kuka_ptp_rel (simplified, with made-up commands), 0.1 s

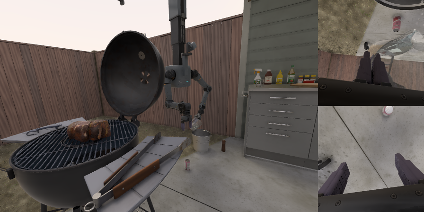R joints 4 1 17 97 0 -101 -17, 437 -366 602, 0 0 -100, 0 100 0, 94. L joints 19 52 -117 79 19 27 16, 84 206 427, 3 -81 -58, 100 2 3, 8. Torso joints 267. Base. Camera 1243 -1290 1085, -78 59 -21, 61 79 -6

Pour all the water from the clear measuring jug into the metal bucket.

L: PTP_REL {A1 -0.84, A2 -0.42, A3 0.79, A4 -2.24, A5 0.76, A6 3.96, A7 1.00}
L: GRIP(0.3)
